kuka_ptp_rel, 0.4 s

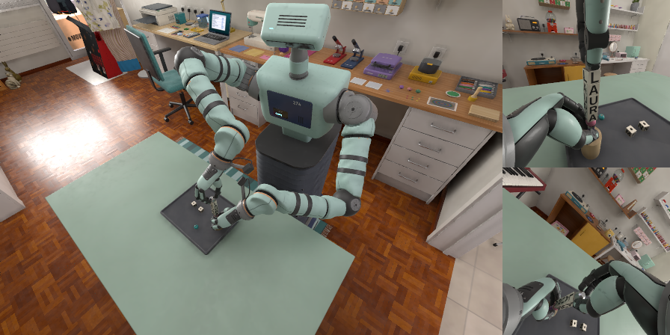R joints 131 33 -108 89 111 -86 130, 577 -8 178, 0 -1 -100, 92 -38 0, 14, tips 13 26 104, 18 53 105, 4 54 104. L joints 52 27 -31 97 63 -68 79, 581 -12 65, -7 -71 -70, -100 9 0, 6, tips 13 -29 104, 18 -46 105, 4 -47 105. Torso joints 178. Base. Camera 819 332 718, -55 -42 -73, -57 82 -5

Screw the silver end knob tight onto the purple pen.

R: PTP_REL {A1 -14.53, A2 14.15, A3 15.71, A4 6.18, A5 -11.38, A6 22.38, A7 -58.33}
R: GRIP(22.5)
R: SET_thumb({thumb_x 0.0, thumb_y -1.6, thumb_z 0.1})
R: SET_index({index_x -1.0, index_y 0.4, index_z 0.0})
R: SET_middle({middle_x 0.0, middle_y 0.1, middle_z 1.0})
L: PTP_REL {A1 -0.03, A2 0.05, A3 0.03, A4 0.00, A5 0.06, A6 0.05, A7 -0.07}
L: GRIP(0.0)
